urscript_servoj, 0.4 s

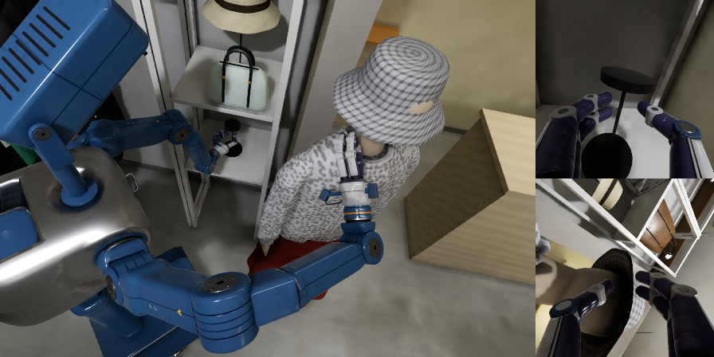R joints 159 41 84 82 -76 -158, 625 -293 1531, 45 79 42, -73 5 69, 29, tips 0 -24 145, 12 23 147, -12 23 147. L joints 81 1 68 29 75 94, 705 351 882, 87 49 -7, 50 -85 18, 34, tips 0 26 146, 12 -25 146, -12 -24 147. Torso joints 830. Camera 166 -524 2036, 39 40 -83, 81 -57 10
servoj([2.7792, 0.7161, 1.4656, 1.4382, -1.3214, -2.7582]) # right
rq_move(196) # right
set_thumb([0.000, -0.024, 0.145]) # right
set_index([0.012, 0.023, 0.147]) # right
set_middle([-0.012, 0.023, 0.147]) # right
servoj([1.4080, 0.0221, 1.1783, 0.5131, 1.3123, 1.6488]) # left
rq_move(187) # left
set_thumb([0.000, 0.026, 0.146]) # left
set_index([0.012, -0.025, 0.146]) # left
set_middle([-0.012, -0.024, 0.147]) # left
set_torso([0.830])

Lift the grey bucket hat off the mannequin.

servoj([2.7819, 0.7165, 1.4678, 1.4389, -1.3183, -2.7619]) # right
servoj([1.4880, -0.0564, 1.4496, 0.5782, 1.4891, 1.7315]) # left
rq_move(186) # left
set_middle([-0.012, -0.025, 0.147]) # left
